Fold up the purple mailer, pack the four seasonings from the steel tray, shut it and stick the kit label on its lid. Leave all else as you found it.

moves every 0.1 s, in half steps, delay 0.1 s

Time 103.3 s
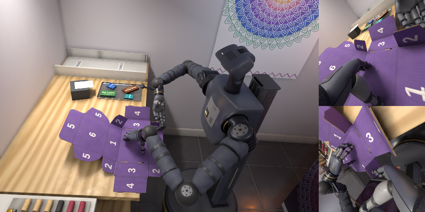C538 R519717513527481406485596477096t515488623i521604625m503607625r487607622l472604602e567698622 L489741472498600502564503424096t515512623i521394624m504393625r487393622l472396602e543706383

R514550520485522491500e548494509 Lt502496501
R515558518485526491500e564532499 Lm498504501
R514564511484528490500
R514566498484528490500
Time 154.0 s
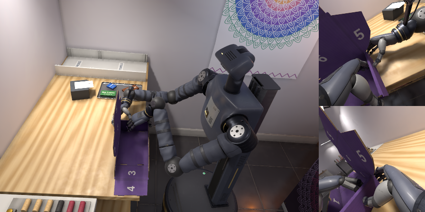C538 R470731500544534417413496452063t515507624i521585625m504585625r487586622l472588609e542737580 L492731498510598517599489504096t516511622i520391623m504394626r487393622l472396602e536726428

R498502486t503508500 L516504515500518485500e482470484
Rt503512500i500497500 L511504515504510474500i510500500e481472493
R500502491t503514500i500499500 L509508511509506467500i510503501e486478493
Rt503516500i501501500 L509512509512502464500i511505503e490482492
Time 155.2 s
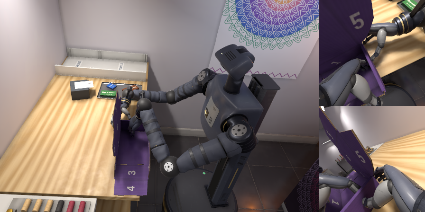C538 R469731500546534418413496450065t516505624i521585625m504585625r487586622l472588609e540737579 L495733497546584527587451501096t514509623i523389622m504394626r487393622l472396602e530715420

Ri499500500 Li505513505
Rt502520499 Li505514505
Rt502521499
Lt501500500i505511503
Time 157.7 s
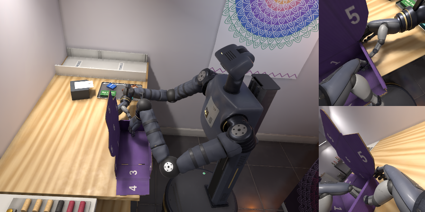C538 R469728502545528415411509456066t514511625i521592625m504592625r487593622l472594607e541735581 L496733497547584527587451500096t516512623i524396625m504394626r488394622l472396602e529713419

R501468488501506473500t503496500 Lt499500500r499498500
R502482479502506479500t503496500 Li502501500m500499499
R501498478501502488500t499494499 Li501503501
R501512484501500497500t498495499 Li501504501r498498499
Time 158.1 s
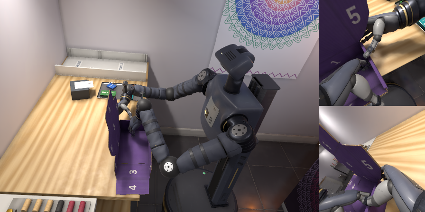C538 R469723498546522414412523459071t517506625i521592625m504592625r487593622l472594607e538733582 L496732497548584527587451499096t515513623i525397625m504394625r488394622l472396602e529713419

R499522494499500503500t498496499 Li500505501r498497499
R499524498496502506500 Lt500499500i499505501
R499516498496502506500
Rt497500500 Li499503501
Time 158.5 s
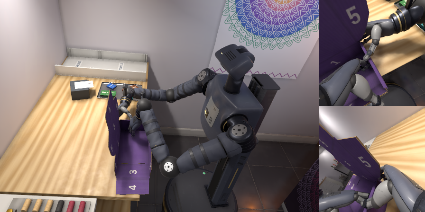C538 R469727497545522413411520459077t520501624i521592625m504592625r487593622l472594607e539735580 L496732497548584527587451498096t515512623i524402626m504393625r487394622l472396602e530713419

R500508500t494501500 Li498503501m500500501
Rt493501500 Li498503501
Rt492501500 Li498503500
Rt490502500 Li499493499r499497499
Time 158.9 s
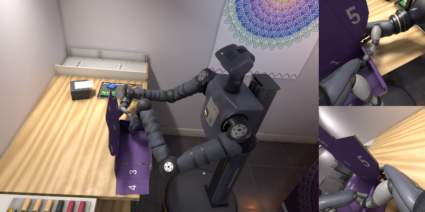C538 R469727497545521413411520459077t520500624i521592625m504592625r487593622l472594607e539735580 L496732497548584527587451498096t515512623i522405627m504393626r487393622l472396602e530713419

Rt489502500 Li500490498
Rt489502500 Li500492498
Rt488502500 Li500497499
Rt488502499
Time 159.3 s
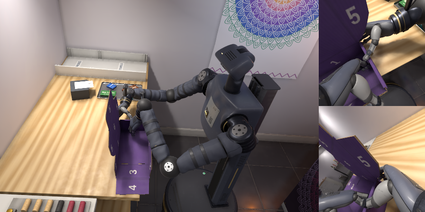C538 R469727497545521413411520459077t519500625i521592625m504592625r487593622l472594607e539735580 L496732497548584527587451498096t515512623i521396625m504393626r487393621l472396602e530713419

Rt487503499 Lr499497500
Rt487503499 Li500499500
Rt486503499
hold
Rt486503499
Rt485503498 Lr500497499
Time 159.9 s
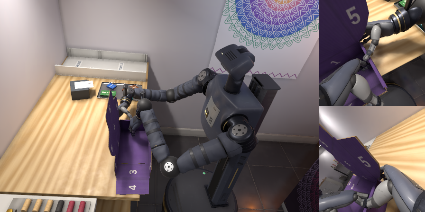C538 R469726497545521413411521459076t518501625i521592625m504592625r487593622l472594607e539735580 L496732497547584527587451498096t515512623i521396625m504393626r487393622l472396602e530713419

hold
hold
Rt485503499
Lr499498498
Rt484503499
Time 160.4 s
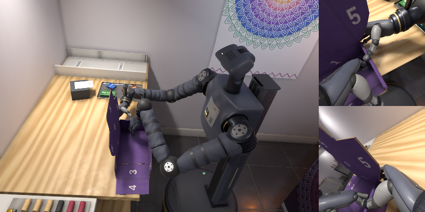C538 R469726497545521413411521459076t517501624i521592625m504592625r487593622l472594607e539735580 L496732497547584527587451498096t515512623i521396625m504393626r488393622l472396602e530713419

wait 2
Rt484504498 Lr500498500
Lm500500499
Rt484504498
Lr500499500
R500512500t484504498
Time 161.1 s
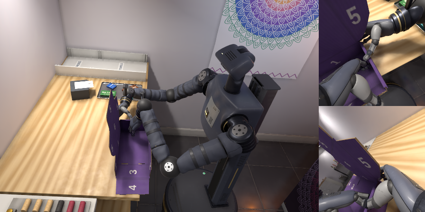C538 R469726497545521413411521459076t516501624i521592625m504592625r487593622l472594607e539735580 L496732497547584527587451498096t515512623i521396625m504393625r488392621l472396602e530713419

hold
Rt483504498 Lr500499501
hold
hold
Lr499500500
Lr499500499
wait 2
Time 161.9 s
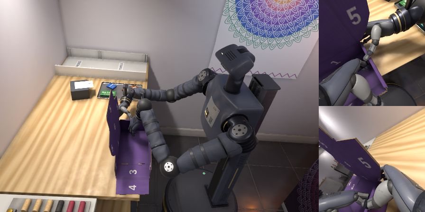C538 R469726497545521413411521459076t515501624i521592625m504592625r487593622l472594607e539735580 L496732497547584527587451498096t515512623i521396625m504393625r487393621l472396602e530713419

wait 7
Rt484504499
Lr500501501
hold
hold
hold
hold
Rt484505498 Lr500501500
hold
hold
hold
hold
Rt485504498
hold
hold
Rt485504498
hold
hold
Rt486504498
hold
hold
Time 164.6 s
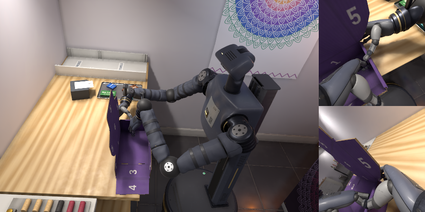C538 R469726497545521413411521459076t515501624i521592625m504592625r487593622l472594607e539735580 L496732497548584527587451498096t515512623i521396625m504393625r487394621l472396602e530713419

Rt486504499
Lr499501500
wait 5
Rt487504499
hold
Lr500499500
R500516500 L499502503
R500518500 L498502505e496490495
R500520500 L497502508e492482493
R500520500t486504499 L497502508e493484494
Le496488495
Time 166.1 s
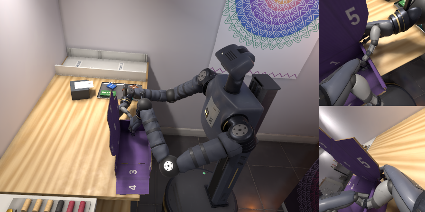C538 R469727497545521413411521459077t518501624i521592625m504592625r487593622l472594607e539735580 L496732498547584527587451499096t515512623i521396625m504393625r487393622l472396602e528710418

R500518500500498504500 L498502505r501500500
R502518499t484505499 Li501498499e497492497
Rt483505499 Li501497499
hold
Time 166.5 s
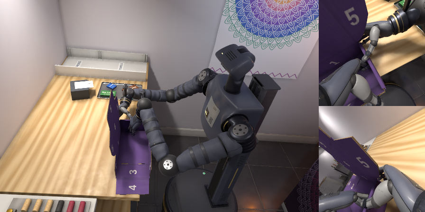C538 R469727497546521414411520458077t519500624i521592625m504592625r487593622l472594607e539735580 L496732499547584527587451499096t515512623i520396625m504393625r487393622l472396602e528709417

Rt482505499 Li502496499m500500501
Rt482506498 Lr500499500
Rt481506498 Li502497499
hold
Li503497499
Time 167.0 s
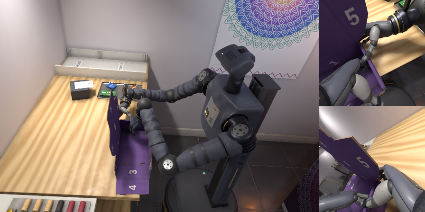C538 R469727497546521414411520458076t518501624i521592625m504592625r487593622l472594607e539735580 L496732499547584527587451499096t515512623i521394624m504393626r488393622l472396602e528709417

Rt481506498
Rt480506498
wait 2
Rt479506498
hold
Li503498499
Rt479506498
Lr499499500
Rt478506498
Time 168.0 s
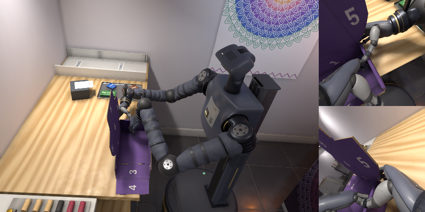C538 R469727497546521414411520458076t518501625i521592625m504592625r487593622l472594607e539735580 L496732499547584527587451499096t515512623i521394624m504393626r488393622l472396602e528709417

hold
Li503499500
hold
Rt478506497
Li504500499
Li504500500r498500500
Li504501500
Li503503501r498500499
